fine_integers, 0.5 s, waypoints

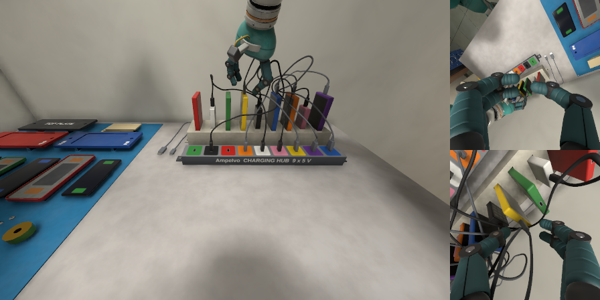R 650 -59 181, 54 5 -84, 51 78 37, 47, tips 0 -32 145, 12 32 147, -12 32 146. L 470 174 366, 1 -27 -96, 64 74 -20, 15, tips 0 17 129, 12 -16 131, -12 -15 131. Base. Head 0 33. Camera 197 0 259, 84 0 -54, 0 -100 0
65028,-5879,18115,8490,24657,3178,4707,0,-3248,14515,1152,3160,14656,-1151,3179,14634,46997,17352,36627,10295,28329,-3876,1546,0,1704,12926,1151,-1556,13064,-1152,-1549,13058,0,0,0,-11,5758

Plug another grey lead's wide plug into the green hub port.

58254,-6684,23371,7249,24671,2809,4643,0,-3242,14518,1151,3193,14621,-1151,3146,14633,47016,17323,36602,10256,28353,-3895,1602,0,1691,12961,1151,-1570,13086,-1152,-1601,13047,7,62,0,-21,5754
